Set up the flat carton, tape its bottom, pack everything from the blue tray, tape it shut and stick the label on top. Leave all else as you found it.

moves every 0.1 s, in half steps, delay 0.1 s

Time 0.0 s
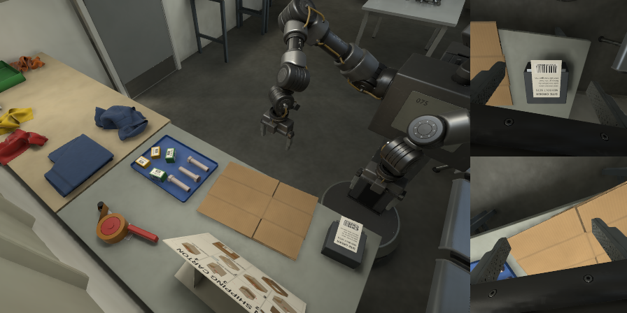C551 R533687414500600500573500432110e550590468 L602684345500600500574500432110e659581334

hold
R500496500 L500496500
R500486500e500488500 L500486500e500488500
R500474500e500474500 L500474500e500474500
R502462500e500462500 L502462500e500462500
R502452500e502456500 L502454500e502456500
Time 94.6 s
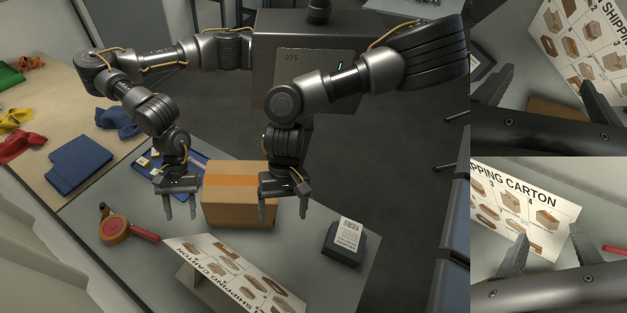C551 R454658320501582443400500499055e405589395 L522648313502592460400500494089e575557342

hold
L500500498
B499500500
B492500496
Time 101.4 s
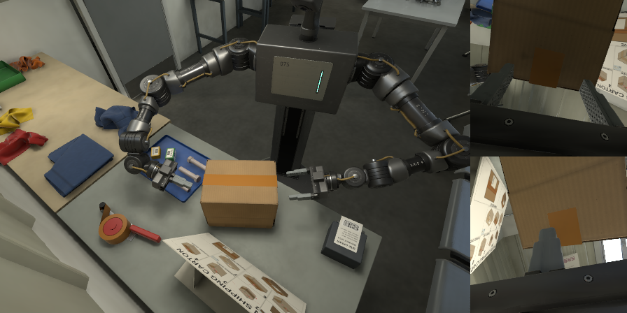C551 R450695369589531468534500594000e415647453 L539693365403524506494500400089e667658367

R500500502
hold
hold
hold
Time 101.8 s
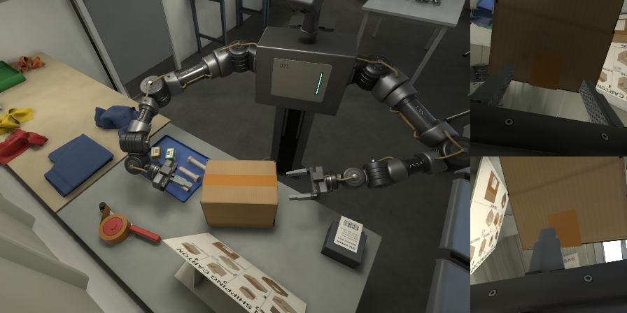C551 R450695369589531467534500594000e414648453 L539693365403524506494500400089e667659367

R505504513500506500500 L499502492500508500500
R510510523500510500500 L498508486500514500500
R522542518500510500500 L481540492
R538572502498504500500 L461572504
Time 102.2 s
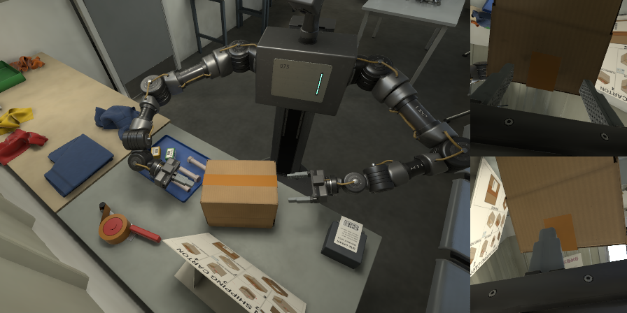C551 R451697372588531464538500592000e413651459 L538694363404524512488500401089e666659366

R543568493 L457570505
R535536490 L464538502
R530512497 L471512505
R528502501 L475502507
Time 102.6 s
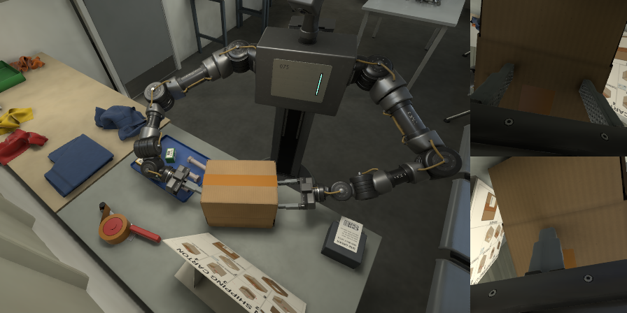C551 R459708370588531463539500592000e414659459 L530706363404524513487500401089e657667365

R516498500 L485500504
L489500505
hold
hold
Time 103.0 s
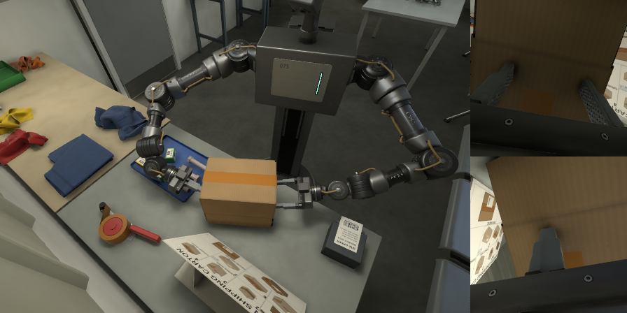C551 R461708371587531462540500592000e414659460 L529706364404524512488500401090e655668365

hold
R512476499498498500500 L492476503492502501500
R512452497494496503500 L492452503484502502500e499468488
R512440497485492506500 L492436503467500507500
R512442499477490510500 L491442505453500509500
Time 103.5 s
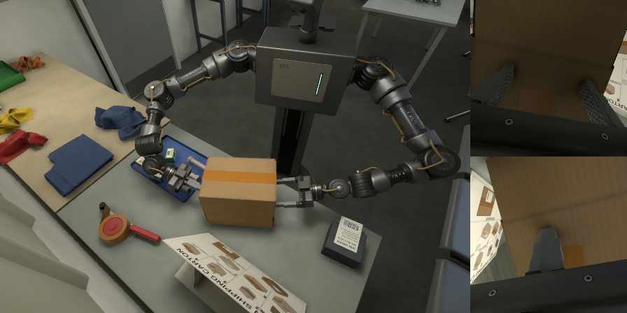C551 R461704371587531462539502592000e413658461 L529702364404524511487495401090e656665364

R512456499468488513500 L491456505430502517500
R512468497462484516500 L490470503415506521500
R512488497462484516500 L490490503415508523500e495522506
R514500498464486514500 L490500501423508522500e489524505
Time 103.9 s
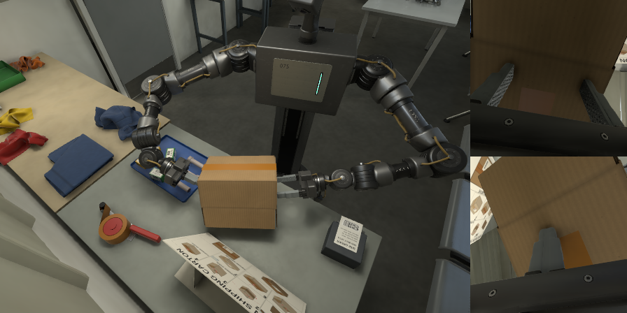C551 R461695371587531462532524592000e412653463 L529693364402518502489451414090e658664364

R514512501468486513500 L490512503427510520500e487530507
R514516501466486514500 L489514505425512520500e483526504
R514518501466486514500 L489518505423516522500e478522502
R516520502464486514500 L490516503423518520500e474512495
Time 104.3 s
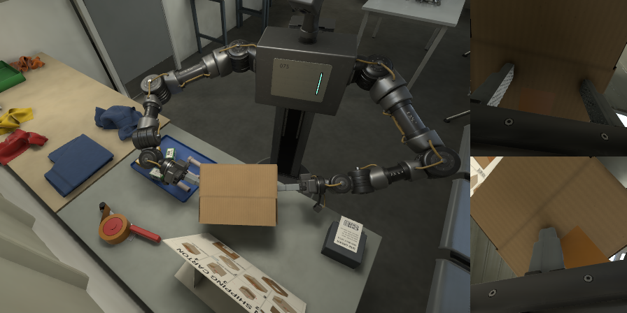C551 R461696371587531462520549585000e412652462 L528695364400507503493412453090e657668366

R514520501466486514500 L490516503424518516500e473502491
R514522503466486514500 L490512503422518514500e471492487
R512516501466486514500 L490510503422518512500e472480483
R514516501464486516500 L492510503423518510500
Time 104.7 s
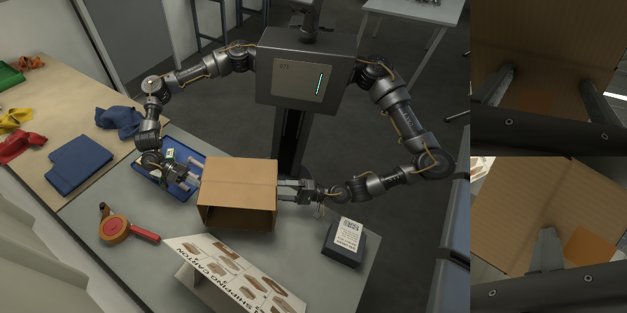C551 R461700371587531462507569572000e412653462 L528699364401501514500400506089e653669364

R512514499464486516500 L492510503421518506500
R512518499466486514500 L491510505421516504500
R510518497466486514500 L491514505421514504500
R511522495466486514500 L491518505423512504500
